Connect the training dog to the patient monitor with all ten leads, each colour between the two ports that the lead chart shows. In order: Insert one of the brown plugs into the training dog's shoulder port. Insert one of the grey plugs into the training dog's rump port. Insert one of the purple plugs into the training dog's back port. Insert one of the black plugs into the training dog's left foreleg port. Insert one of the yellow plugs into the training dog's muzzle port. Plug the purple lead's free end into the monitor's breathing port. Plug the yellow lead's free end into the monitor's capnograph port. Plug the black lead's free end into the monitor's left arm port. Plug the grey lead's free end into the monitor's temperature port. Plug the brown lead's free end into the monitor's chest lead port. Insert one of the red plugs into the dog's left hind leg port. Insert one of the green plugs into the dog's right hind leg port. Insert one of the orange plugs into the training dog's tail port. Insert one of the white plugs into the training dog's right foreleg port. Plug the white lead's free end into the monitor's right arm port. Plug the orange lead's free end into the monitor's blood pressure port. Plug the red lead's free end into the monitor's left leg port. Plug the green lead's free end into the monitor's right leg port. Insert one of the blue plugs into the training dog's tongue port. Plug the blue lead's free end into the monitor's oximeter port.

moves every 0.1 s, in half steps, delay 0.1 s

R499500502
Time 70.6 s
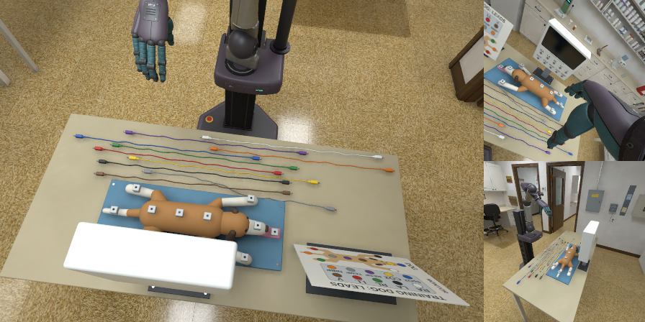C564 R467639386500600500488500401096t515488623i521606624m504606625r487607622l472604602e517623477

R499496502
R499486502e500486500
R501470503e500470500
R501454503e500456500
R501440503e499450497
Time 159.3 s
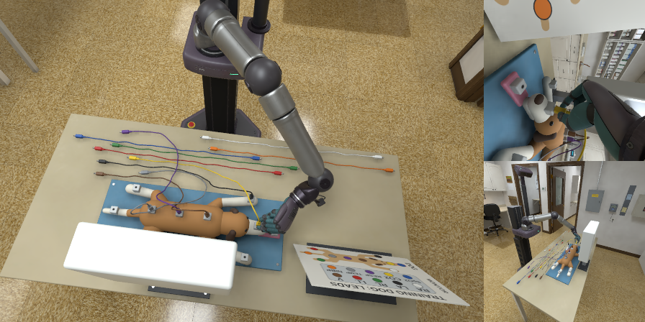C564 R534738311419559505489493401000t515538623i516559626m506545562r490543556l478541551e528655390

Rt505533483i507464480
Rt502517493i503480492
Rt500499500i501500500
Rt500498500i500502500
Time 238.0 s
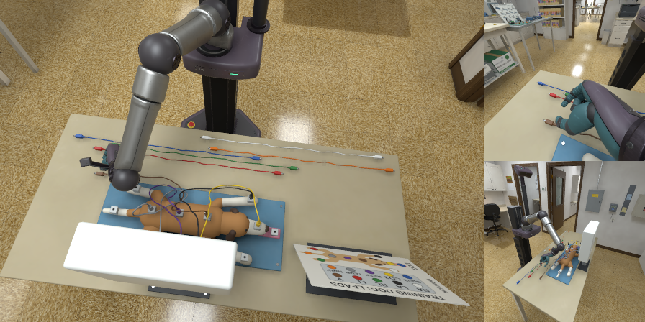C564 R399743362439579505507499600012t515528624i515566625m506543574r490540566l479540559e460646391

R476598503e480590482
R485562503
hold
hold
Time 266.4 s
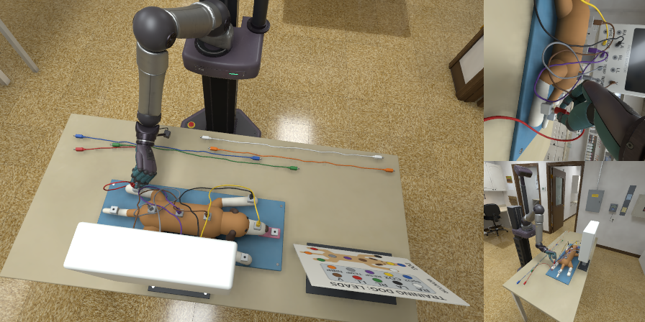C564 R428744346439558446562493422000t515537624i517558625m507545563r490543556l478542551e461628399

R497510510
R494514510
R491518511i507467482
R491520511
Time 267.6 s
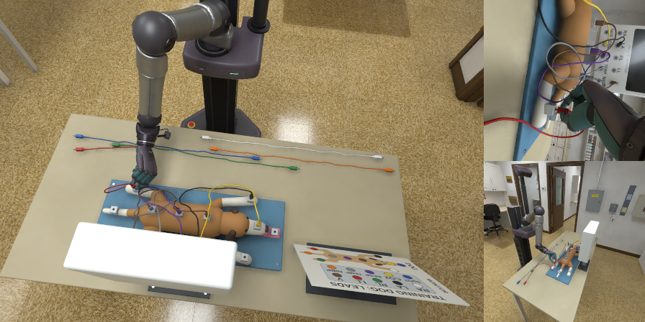C564 R428746346439558446562492422000t510540622i515561626m507546562r490543556l478542551e460631398

R498504503t505515494i503480493
R501496503t500501500i500499500
R501494503t500498500i500502500
R500492500t500496500i500503499
R500490500t500496499i500503499
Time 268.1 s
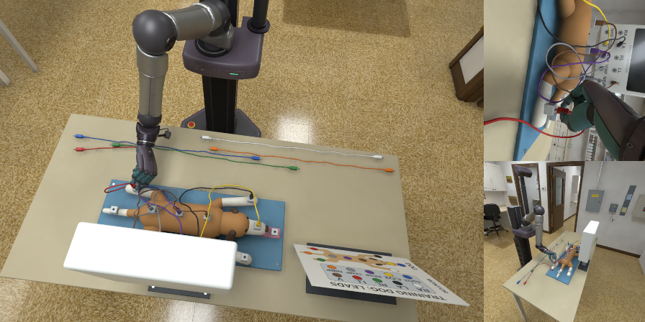C564 R428746346439558447562493422001t509538622i515563626m507546562r490543556l478542551e461630399

R500488500t500497500
R502488501t501497500i500501500m500500501r500499501l500500501
R502488501t503496502m500499505r500498503l500498504
Rt504496502i500499500m500498507r500499503l501497504
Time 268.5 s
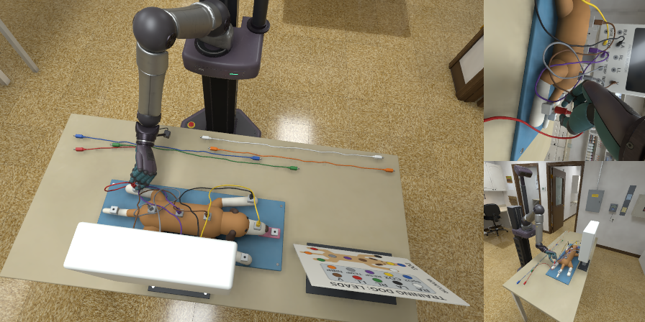C564 R428744346439558447562493422006t510534622i515566625m507545563r490543557l478542551e461628400

Rt504496502m500499508r500498506l501499503
Rm500500504r500500504l500500502
Rm499501503r500500504l500500502
Rm499500502r500500502
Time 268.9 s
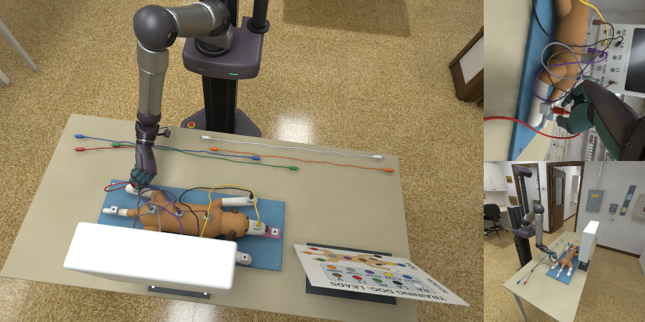C564 R428744346439559447562493422010t514530624i515565625m507544571r490541562l478540556e462627400

Rr500500502l501500502
Rt501505500i500495500m500499503r500499503l501499503
hold
Ri500495500
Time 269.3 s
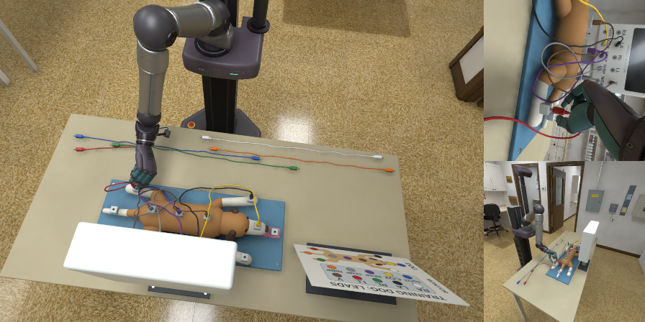C564 R428744346439559447562493422004t515533624i515562626m506543574r490540566l479539559e462627400

Rt500504500i501495500
Rt500504500i500498500
Rt500505498i501493498r500500499
Rt502518493i503481492m500500498r500500497l500501498
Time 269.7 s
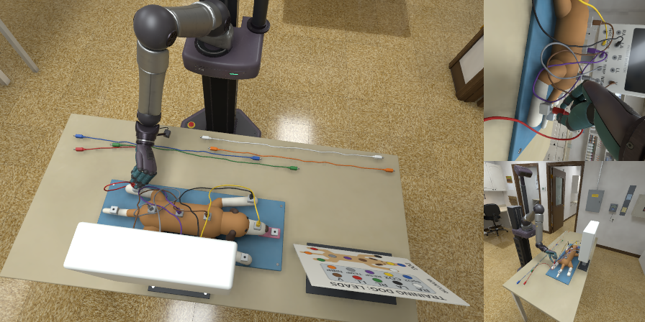C564 R428744346439559447562493422001t515535625i516560626m506543574r490540566l479539559e462627400

Rt504530485i506469484m500500497l501500497
Rt505534483i507467482m500500497r500500497l501500497
Ri507467482m500500497r500500497l501501497
Rm500500497r500500497l501500498
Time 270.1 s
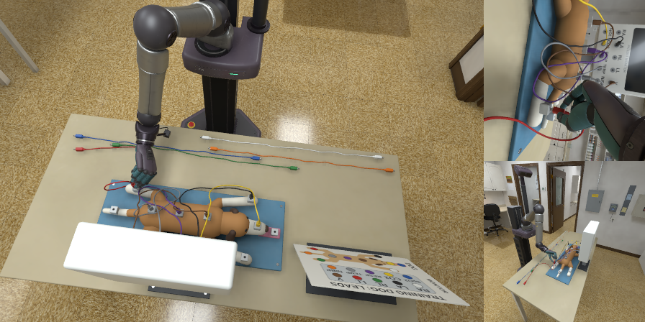C564 R428744346439559447562493422000t515537624i516558625m506543571r490540563l479539556e462627400

Rm500500497r500500497l500500498
R498500503m500500497r500500497l500500498
R496506507
R492512510m500500497r500501497l500501498
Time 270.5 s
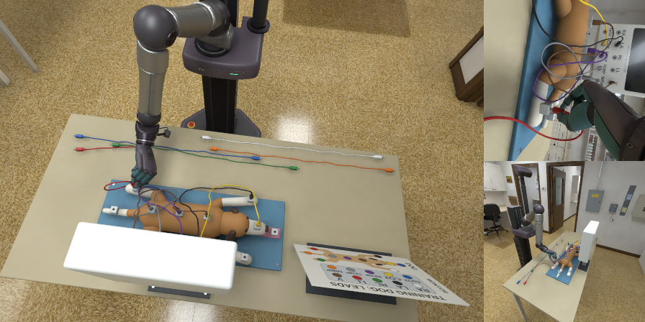C564 R428744346439558446562493422000t515537624i516558625m506544568r490540559l479540553e461628400

R489516512
R489520512m500500497
R489520512m500500497r500501499l500501499
R491520511
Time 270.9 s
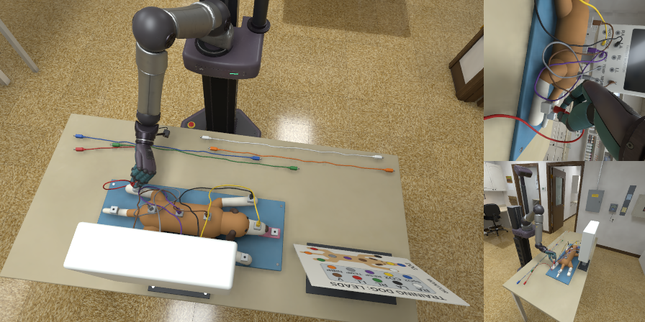C564 R427744347439558445562492422000t514538623i516559626m506544564r490541557l478541552e460629399

R494520506
R496518503t506531484m500501499r499501499l500501499
R498518499
R500518500
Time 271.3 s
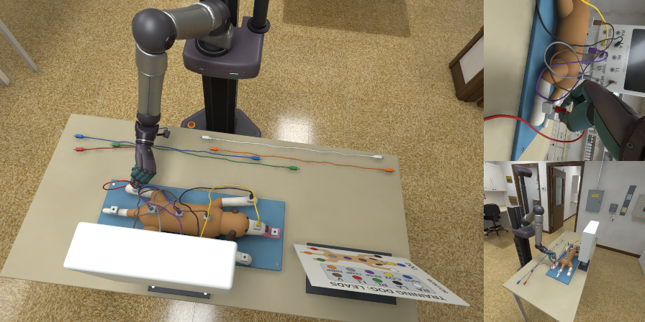C564 R427745346439557445562492422000t512539623i516560626m506545563r490542556l478542551e460630399

R499516502
hold
hold
R498504503t507523490i506472487r500501500
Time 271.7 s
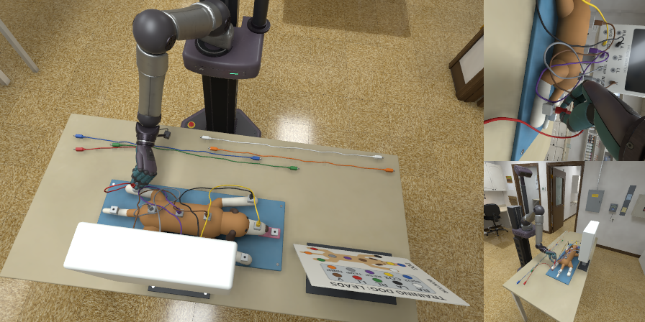C564 R428745346439558445562492422000t510539622i516560626m506545563r490542556l478542551e460630399

R501496503t502508497i501490497
R501494503t500499500i500501500r500499500
R499494502t500497500i500503500r500499500
R499492502t500495500i500505500
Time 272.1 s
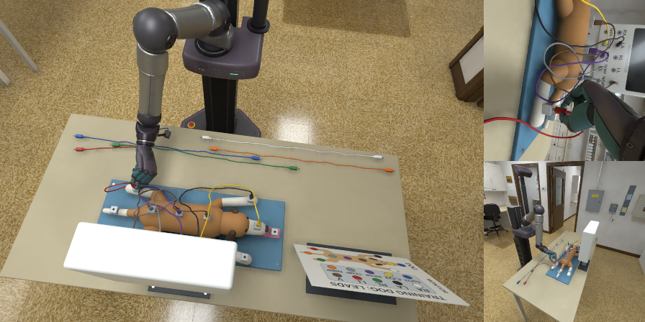C564 R428745346439559447562493422001t510537623i515562626m506545563r490542556l478542551e461629399

R502492501
R502492501t500497500i499502500m500500501r500500501l500500501
R502492501t502497501i499499500m500499505r500499502l500498504
Rt504497501m500499504r500499506l501497504
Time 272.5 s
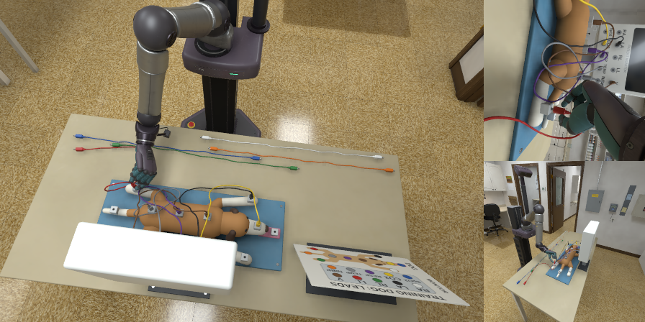C564 R428744346439559447562493422007t511533623i515566626m506544564r490541557l478542552e462628400

Ri500499499m500499507r500499505l501499503
Rt502498501m500500505l501498503
Rt501499501r500500502l501498503
Rt501499501m500501503r500500502l501499503
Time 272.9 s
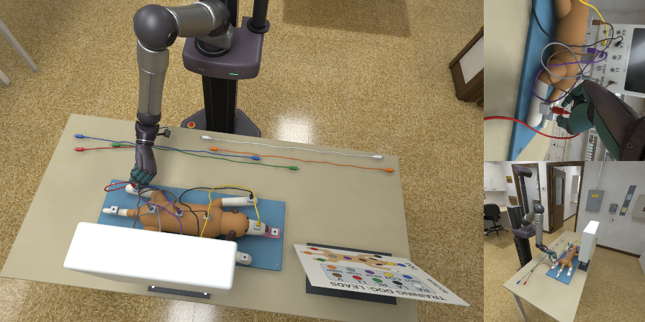C564 R428743346439559447562493422009t514530624i515565625m507543571r490540562l479538556e462627400

Ri500499500m500500502r500500502
Rt501505500i501496500m500500503r500500503l500501502
hold
Rt500505500i500496500
Rt500504500i500496500
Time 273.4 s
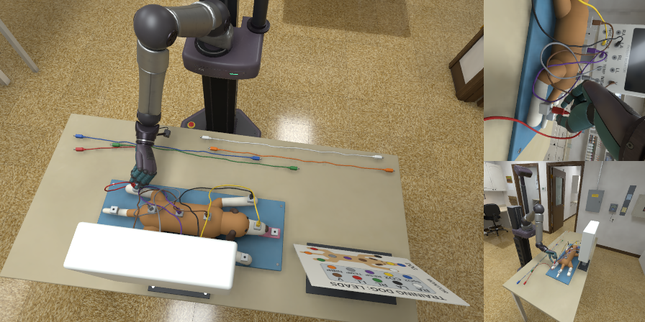C564 R428743346439559447562493422004t515534624i516562625m507543574r490540566l479539559e462627400

Rt500504500i500496500
Rt501506498i501495498
Rt502519493i503482493m500500498r500500498l500500498
Rt504531485i506471485m500500497r500500497l501500497
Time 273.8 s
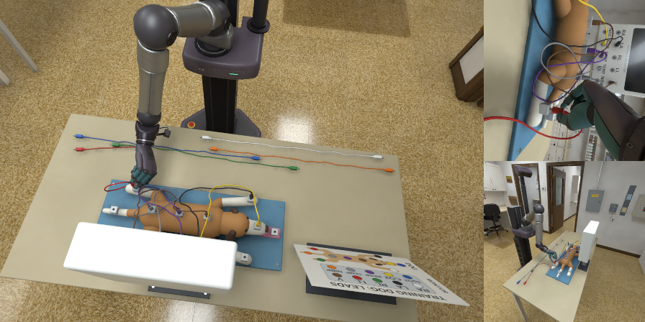C564 R428743346439559447562493422001t515536624i516560625m507544574r490540566l479539559e462627400

Rt504534483i506468483
Rm500500497r500500497l501501497
Ri506468483m500500497r500500497
Rm500500497l500500498
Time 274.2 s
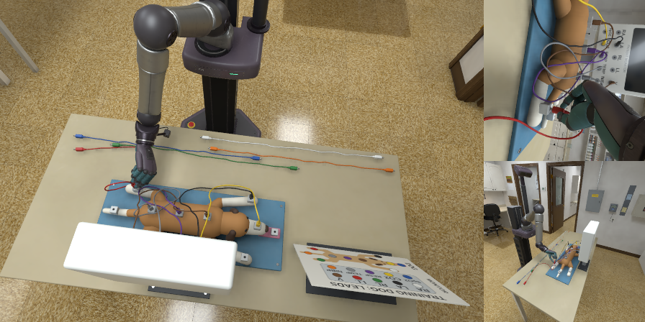C564 R428743346439559447562493422000t515538624i517559625m507544570r490540562l479540555e462627400

R498502503i506467482m500500497r500500497l500500498
R496508507
R492512510m500500497r500501497l500501498
R489518512
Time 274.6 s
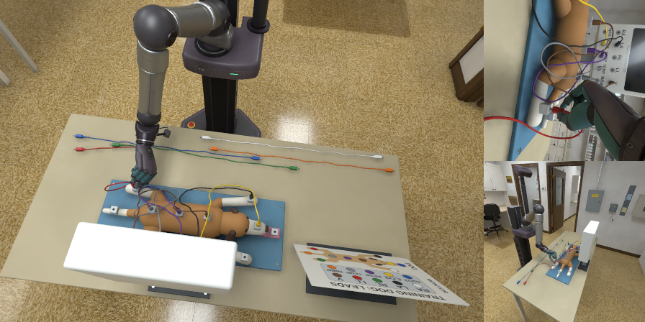C564 R428744346439558446562493422000t514538624i516559625m507544567r490540559l479540553e461628400

R488520514t506532483m500500497l500501498
R489522512i507467483r500501499l500501499
hold
R494520506t506531484i507466482m500501498
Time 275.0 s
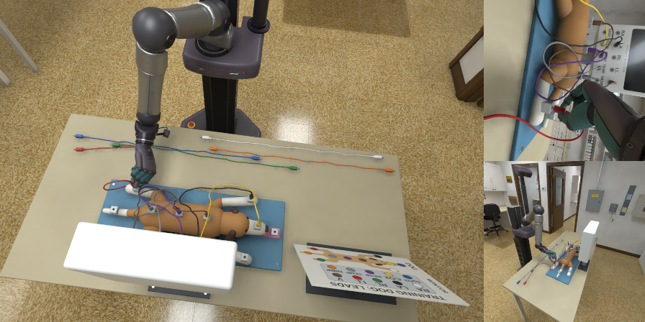C564 R427745347439558445562492422000t513539623i515561625m507544564r490541557l478541551e460629399

R496518503r499501499
R498518499
R498516499
hold
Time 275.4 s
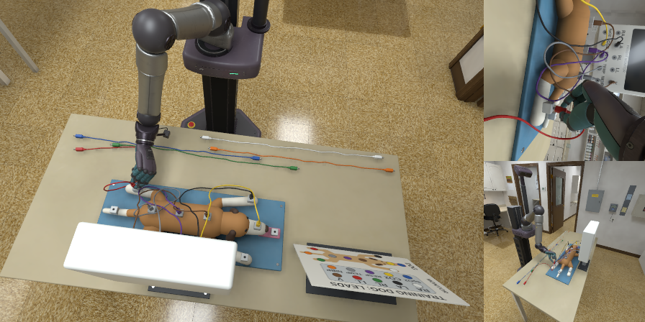C564 R427745346439558445562492422000t511540622i515561625m507545562r490542556l478541551e460630399

R496514503
hold
hold
R491508511
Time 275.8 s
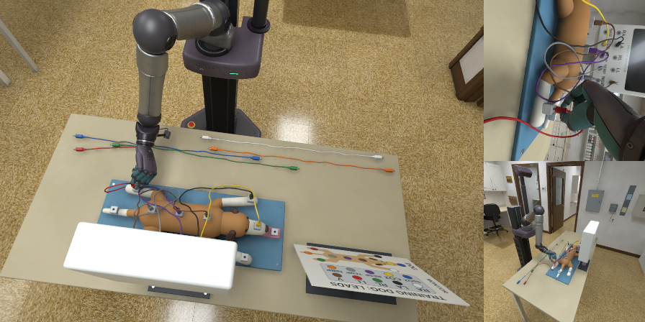C564 R428745346439558446562492422000t510540622i515561625m507545562r490542556l478541551e460630399

R489502517
R492498514
R495494509
R497496505
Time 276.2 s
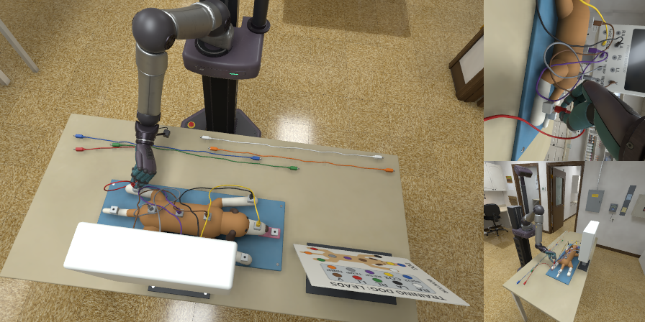C564 R427745347439558446562492422000t513540623i515561626m507545562r490542556l478541551e460629400

R497500505
R495508509t504531484r500501499
R491512511
R489514512
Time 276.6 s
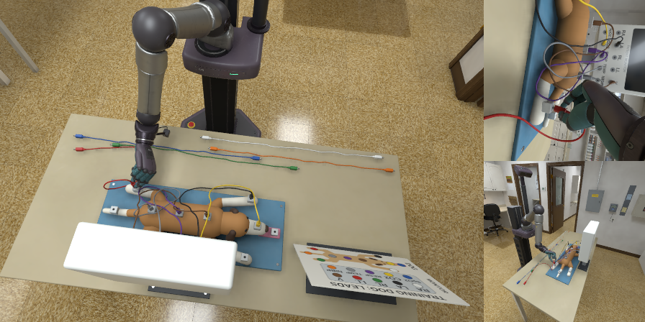C564 R427745347439558446562492422000t513540623i515561626m507545562r490543556l478541551e460629399

R489516512
R491516509
R494516506t505529485
R496516503
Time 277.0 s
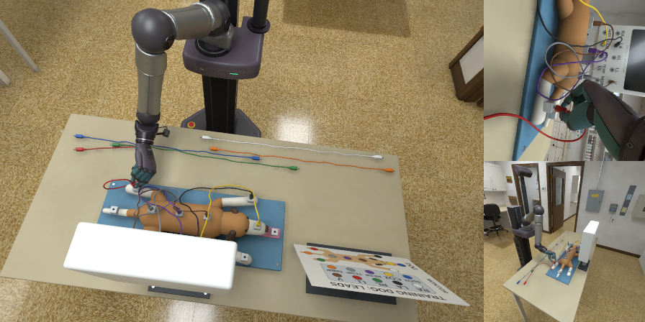C564 R427745348439558445562491422000t511541622i515562626m507545562r490543556l478541551e460630399

R499516502
hold
hold
hold
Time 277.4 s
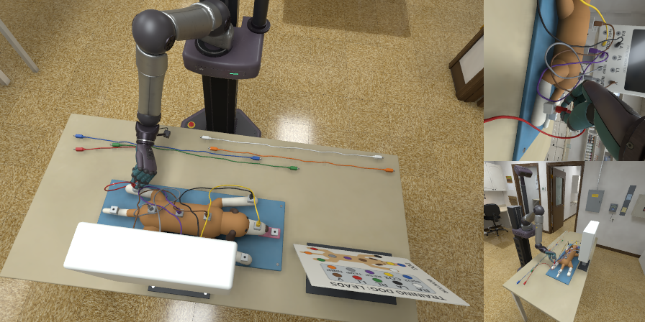C564 R428746347439558445562492422000t509541622i515562626m507545562r490543556l478541551e460630399

hold
hold
R494502506
R494498503
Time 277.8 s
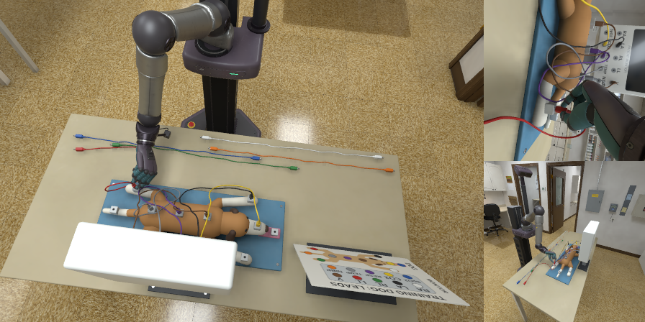C564 R428746347439558446562492422000t510541622i515562626m507545562r490543556l478541551e460630399

R495492502
R496490503
R496490503
hold
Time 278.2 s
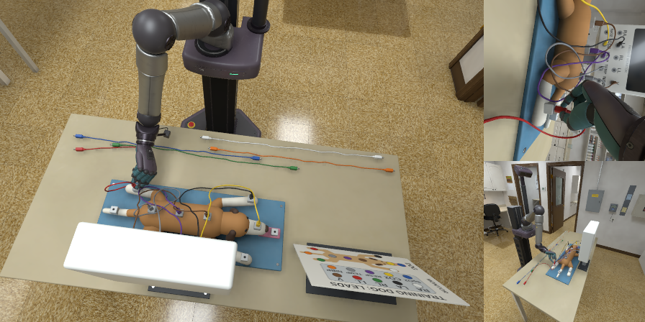C564 R428746347439559446562493422000t511541622i516562626m507545562r490543556l478541551e461629399

hold
hold
Rt502515494i503480493
Rt499500500i500499500
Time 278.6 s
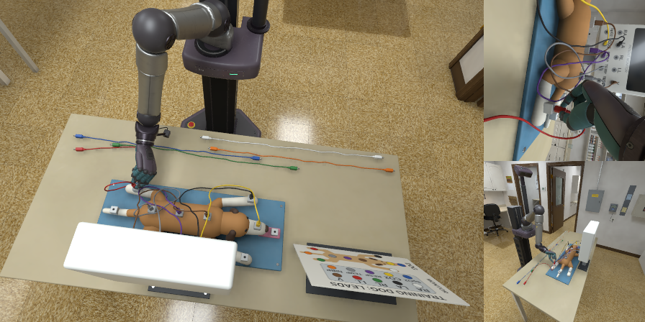C564 R427745347439559447562493422000t512541623i516562626m507545562r490543556l478541551e461629399

Rt500498500i500502500
Rt499496500i499504500
Rt500491500i499505499m500499503r500499502l500500502
Rt501490501i499504499m500498507r501497503l500499504
